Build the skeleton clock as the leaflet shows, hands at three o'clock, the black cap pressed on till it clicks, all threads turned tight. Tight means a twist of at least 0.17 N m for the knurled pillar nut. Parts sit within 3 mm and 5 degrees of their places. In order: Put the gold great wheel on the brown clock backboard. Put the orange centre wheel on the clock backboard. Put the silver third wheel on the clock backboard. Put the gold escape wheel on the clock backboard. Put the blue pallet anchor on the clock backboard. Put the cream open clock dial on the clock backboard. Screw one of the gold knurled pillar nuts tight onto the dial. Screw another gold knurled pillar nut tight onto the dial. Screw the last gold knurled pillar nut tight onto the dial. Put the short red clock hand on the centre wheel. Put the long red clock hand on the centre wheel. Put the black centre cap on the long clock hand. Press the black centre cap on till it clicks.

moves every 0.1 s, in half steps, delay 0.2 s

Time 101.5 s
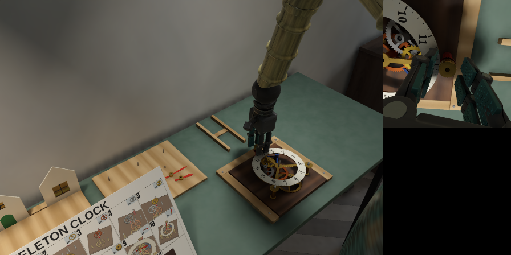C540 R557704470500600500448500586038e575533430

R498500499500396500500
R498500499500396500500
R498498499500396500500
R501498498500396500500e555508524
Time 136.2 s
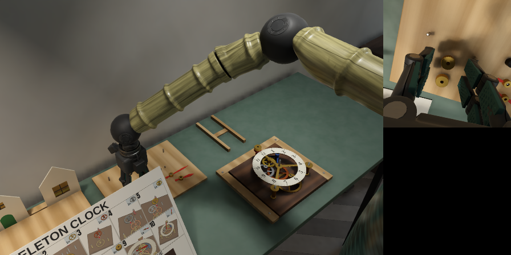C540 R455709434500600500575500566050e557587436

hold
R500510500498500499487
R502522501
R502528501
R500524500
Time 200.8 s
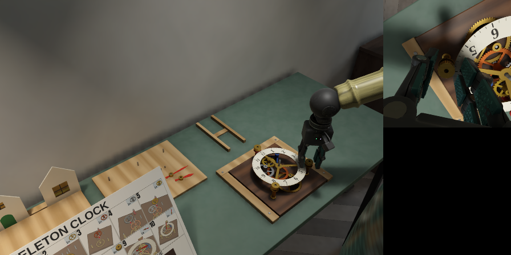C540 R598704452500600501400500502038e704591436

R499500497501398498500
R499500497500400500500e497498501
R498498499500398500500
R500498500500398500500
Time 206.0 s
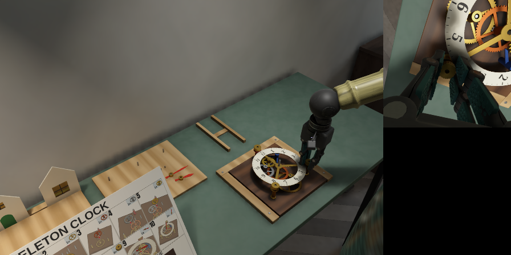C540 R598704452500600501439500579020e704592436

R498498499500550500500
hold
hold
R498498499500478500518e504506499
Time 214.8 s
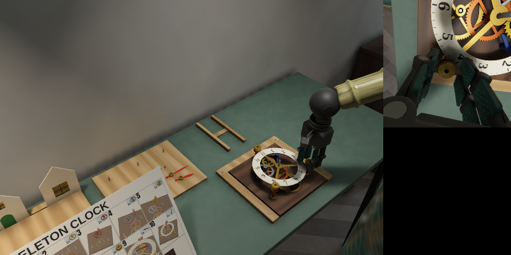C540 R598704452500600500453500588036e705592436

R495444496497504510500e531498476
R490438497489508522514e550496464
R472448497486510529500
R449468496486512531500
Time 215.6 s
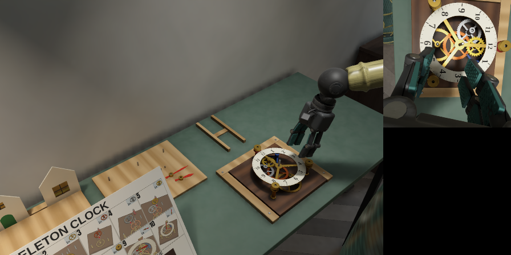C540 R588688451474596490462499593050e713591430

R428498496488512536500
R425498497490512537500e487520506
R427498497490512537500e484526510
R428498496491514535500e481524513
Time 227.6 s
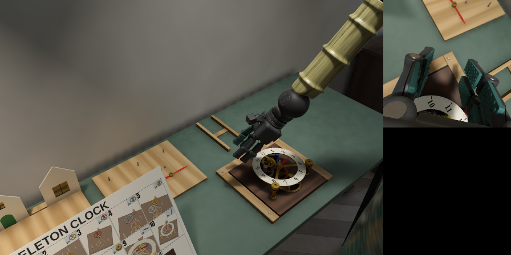C540 R540690451443582506510500600050e635540447

R423512503504472476500
R425512503504472476500e362492459
R425512503505474477500e373502459
R425512503507474479500e376508454
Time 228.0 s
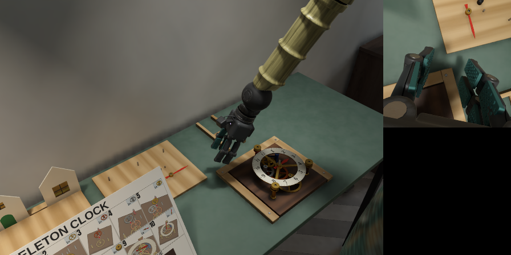C540 R521693452460592494486500599050e602535440

R425512503507474479500e378512448
R425512503509472478500e383518445
R423512503511472478500e391524446
R423512503511474480500e400530446
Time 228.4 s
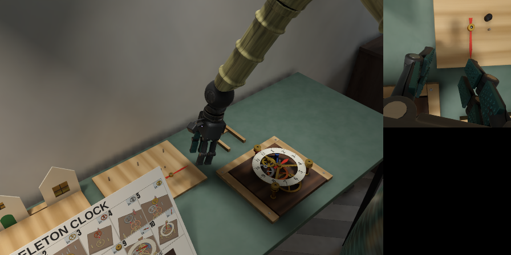C540 R505696452478597491466500594050e575536430

R429514504512474483500
R436518504511476485500
R451530503508484488500
R468540502
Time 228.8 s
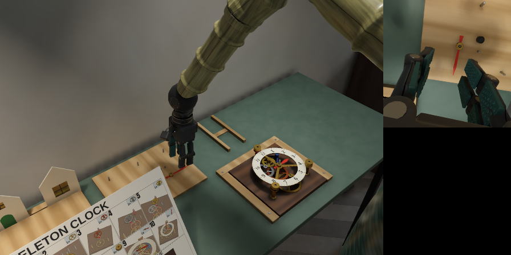C540 R488699453494600496447500585050e553543419

R487540502503498499500
R497530501
R501516498
hold
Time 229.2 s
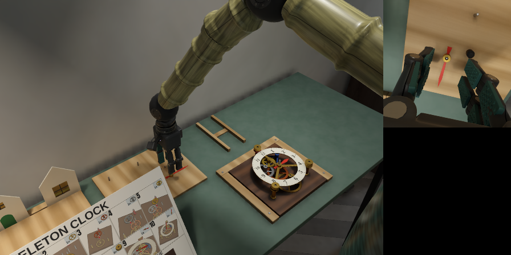C540 R480707453501600499440501580050e543553415

hold
hold
hold
hold
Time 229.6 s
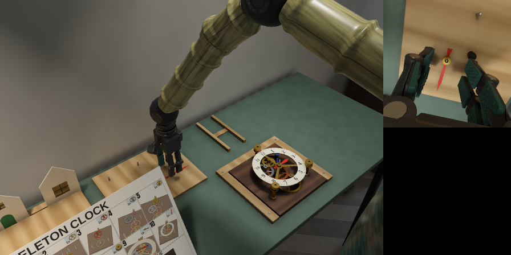C540 R480709453500600500440500580050e542554415

R502500501
hold
hold
hold
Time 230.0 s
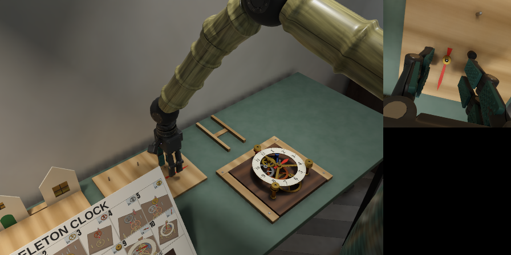C540 R481709453500600500440500580050e542554415

R499510497499498502480
R499522496
R499528497
R501526498502500501500
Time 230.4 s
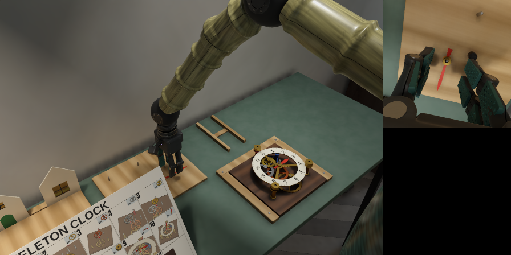C540 R481710453500600500440500580045e543555415

R501522498
R501518498
hold
R500504500
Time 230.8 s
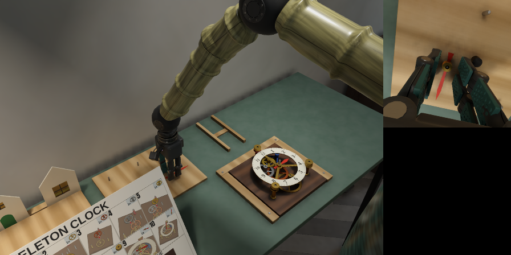C540 R481716453499600500440499580030e541559416

R498500499500500500478
hold
hold
hold
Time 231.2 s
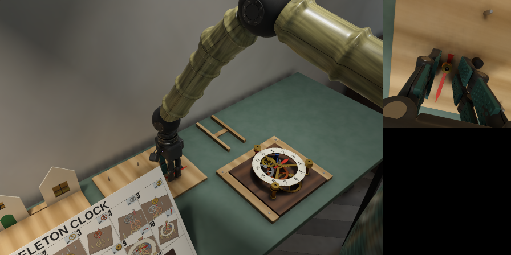C540 R481717453499600500440499580029e541560416

hold
hold
R500482500500496500497e511488506
R503464499500492500497
R508444501500482500504
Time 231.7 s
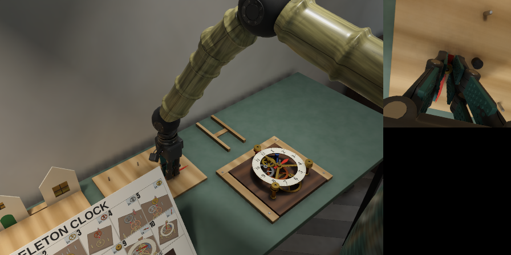C540 R480717453499600500440499580011e541560416

R517434499500472500500
R541444496498466499500
R564464498499464497500
R576476499498464499500
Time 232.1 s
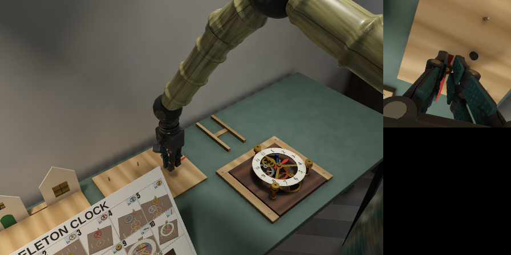C540 R482706453499600501430499571011e546551416

R578482498498464499500e562462530
R581484497500464500500e562466529
R579484496501464498500e560466524
R581486497499464497500e558470523
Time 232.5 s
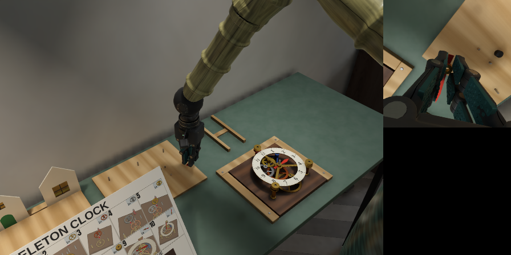C540 R500699452499600500411499546011e558541422

R580484499498464499500e558470521
R581486497500464500500e561472520
R579484496501464498500
R579484496499464497500
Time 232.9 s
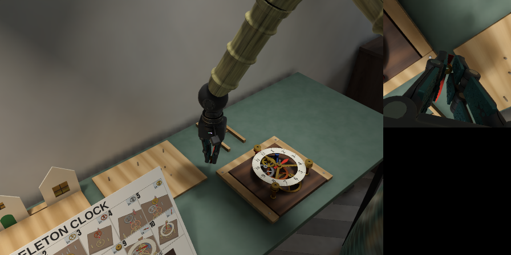C540 R518696452499600500402499520011e571533426

R578484498498464499500
R580486499500464500500
R578486498501464498500e566478511
R579484496501464498500
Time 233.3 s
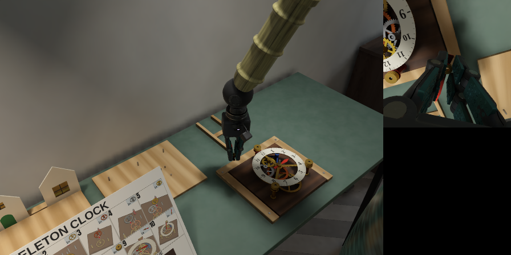C540 R535693451499600500400499492011e585527430

R579484496500464500500
R579484496498464499500
R578486498499466497500
R577488497501466498500
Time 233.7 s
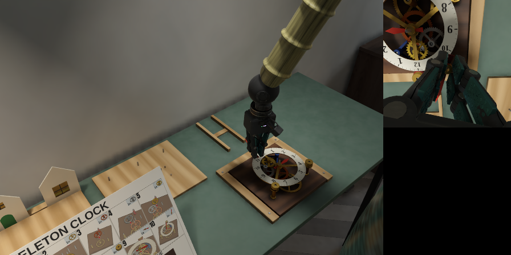C540 R553689451499600500407499464011e600523432

R570492498500468500500e568490505
R554510496500478500500e544504512
R540528500501488498500
R519534500
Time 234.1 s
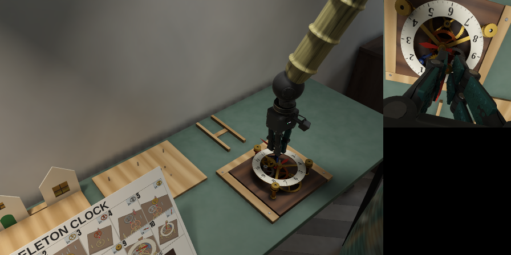C540 R569687451499600500418499443011e616519434

R503528499
R499516497
hold
R500500500
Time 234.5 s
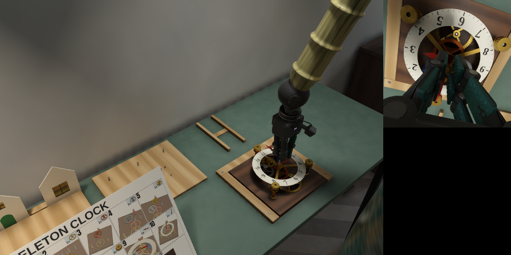C540 R573694451500600500420500440011e614523436

hold
hold
hold
hold
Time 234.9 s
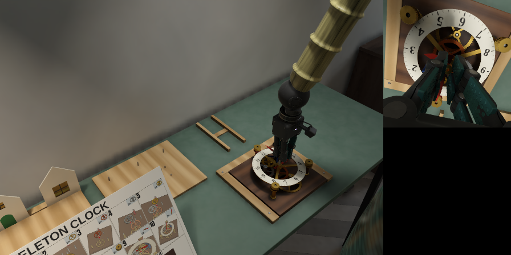C540 R573694451500600500420500440011e613523436

hold
R496508499499498502500
R492516498499496502500
R494518498
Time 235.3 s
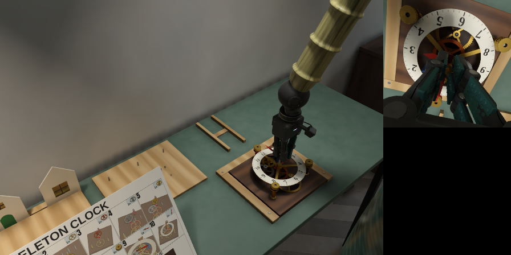C540 R573695451500600500420500440011e613523436

R498512499
R501506498
hold
hold
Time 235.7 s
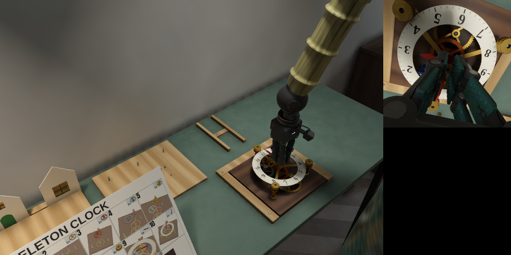C540 R572698450499600500421499439011e611526437

R500494500501500498500
R500488500
R500496500
R500510500
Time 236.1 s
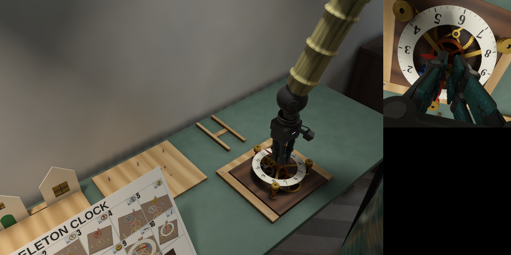C540 R572697450500600500421500439011e610526437

R500522500e489518509
R500526500e485518508
R500516500e486512504
Re494504500
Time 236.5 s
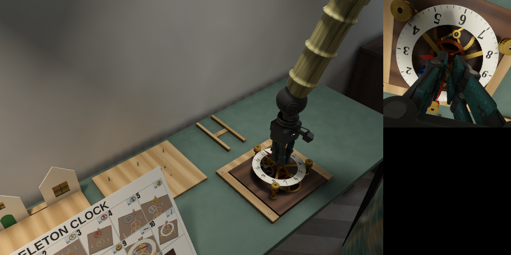C540 R572700450500600500421500439011e609527438

hold
hold
R500500500500500500515
hold
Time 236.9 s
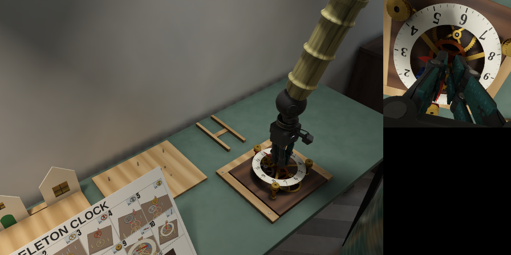C540 R572701450500600500421500439011e608529438

R500498500
hold
hold
hold
hold
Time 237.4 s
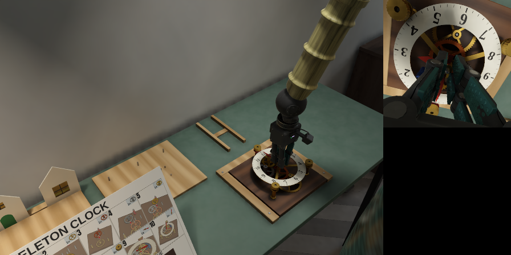C540 R572701450500600500421500439012e608528438

hold
hold
R501496498
R501492498
R498480499
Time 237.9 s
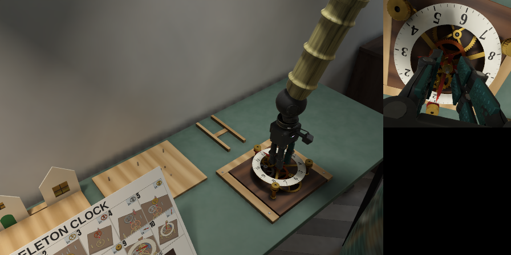C540 R572701450500600500421500439026e608528438

R498468499500500500524
R501466498
R501472498
hold
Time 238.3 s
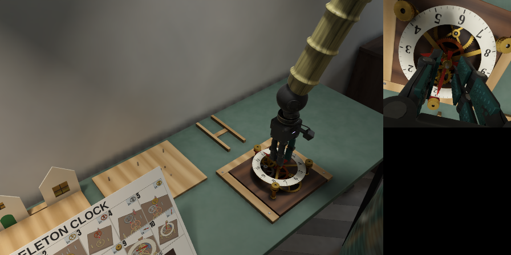C540 R572696450500600500421500439032e611525437

R498496499
hold
hold
hold
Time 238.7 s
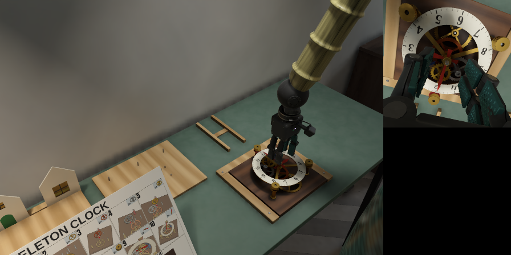C540 R572693450500600500421500439050e614523436

hold
hold
R500478500
R494458500500504500500
R462462500500518500500
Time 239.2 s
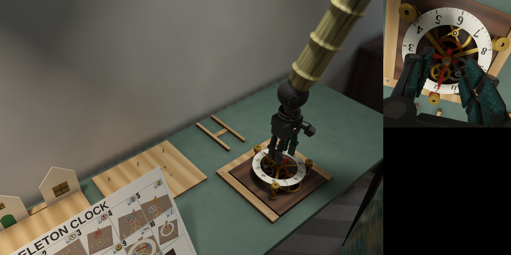C540 R572693450500600500421500439050e614523436

R427480504501530498500e460498493
R401500508499536497500e434514497
R394512510498538499500e416522498
R396516508500538500500e413526495
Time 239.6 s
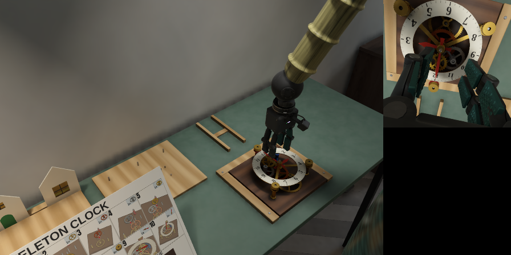C540 R564686451500600500414500449050e613519433

R399514507502538501500e416528492
R395516506501536503500
R394516508501536503500
R396516509502538501500
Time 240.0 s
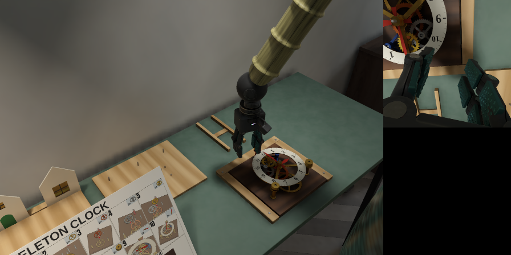C540 R541690453501600500403501476050e594525432

R395516506502538501500e423536486
R395516506501536503500e430540488
R396516508501536503500
R396516508500536500500
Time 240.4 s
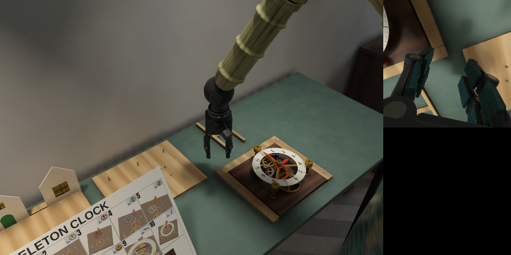C540 R521693454501600500400501501050e577533429

R394516508500538500500
R394516508502538501500
R399516507501536503500e435552475
R403522508501536503500e440560478
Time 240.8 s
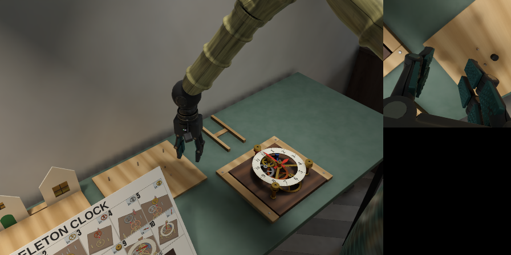C540 R495697456501600499406501533050e560542425

R413528508502536501500e444560478
R446536506502532501500
R478540503502528501500
R497532503503520503500
